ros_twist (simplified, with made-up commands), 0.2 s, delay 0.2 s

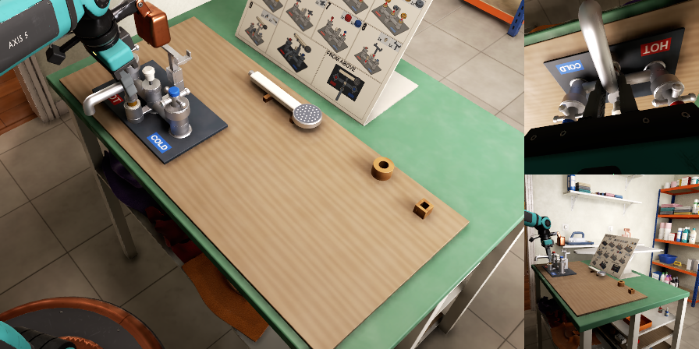R 466 265 110, 18 0 -98, -6 100 -1, 20. Camera 198 -506 790, 39 49 -78, 79 -61 1

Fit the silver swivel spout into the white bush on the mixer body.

twist: {linear: {x: 0.001, y: 0.001, z: -0.017}, angular: {x: 0.00, y: 0.00, z: 0.00}}
gripper: {position: 0.010}
